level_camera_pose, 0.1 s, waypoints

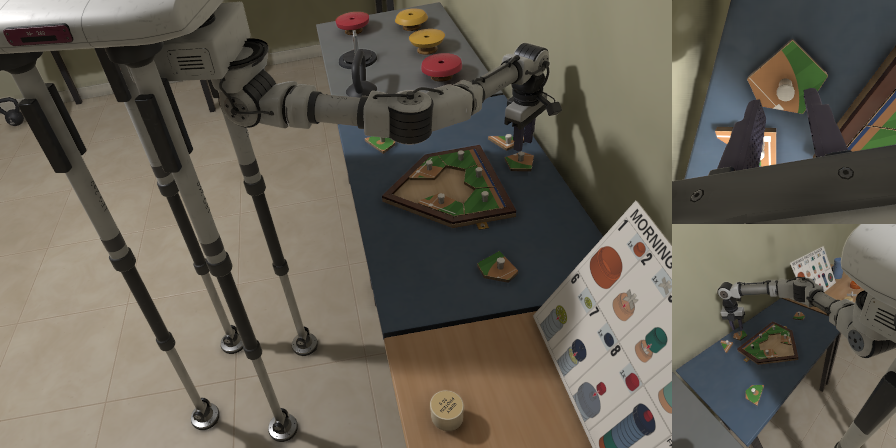R 357 865 1243, 0 100 1, -72 0 -69, 34. Base. Camera 929, -9 65 75, 99 14 0
R589716561500600501428500431034 B500500500

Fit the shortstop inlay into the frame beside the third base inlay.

R589722561500600500427500431034 B499500500
